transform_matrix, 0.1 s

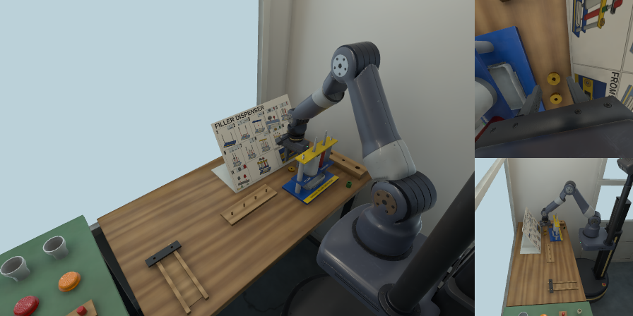R 507 -129 56, 0 0 -100, 99 10 0, 52. Base. Camera -39 610 778, 62 -49 -62, -64 -77 -3
matrix: -0.100 0.995 -0.004 0.507 0.995 0.100 0.000 -0.129 0.000 -0.004 -1.000 0.056; gripper: 0.052
base: 0.000 0.000 0.000

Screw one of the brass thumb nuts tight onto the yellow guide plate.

matrix: -0.100 0.995 0.005 0.507 0.995 0.100 -0.001 -0.129 -0.001 0.004 -1.000 0.044
